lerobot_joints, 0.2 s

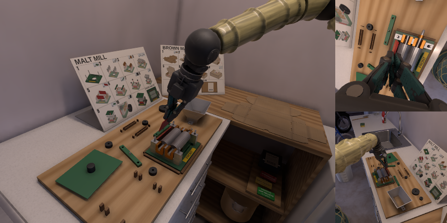R joints 132 36 52 112 -79 -65 -21, 735 -141 1068, 29 -5 -96, -96 3 -29, 3. Torso joints 610. Base. Camera 519 312 1363, 40 -77 -50, -86 -50 9
{"j1.pos": 132.3, "j2.pos": 36.3, "j3.pos": 51.9, "j4.pos": 112.2, "j5.pos": -79.4, "j6.pos": -65.4, "j7.pos": -21.4, "grip.pos": 3, "t1.pos": 610.2, "forward.pos": 0.0, "left.pos": 0.0, "turn_left.pos": 0.0}

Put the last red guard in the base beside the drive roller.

{"j1.pos": 135.7, "j2.pos": 37.4, "j3.pos": 50.6, "j4.pos": 121.2, "j5.pos": -85.2, "j6.pos": -64.2, "j7.pos": -12.7, "grip.pos": 0, "t1.pos": 609.6, "forward.pos": 0.0, "left.pos": 0.0, "turn_left.pos": 0.0}
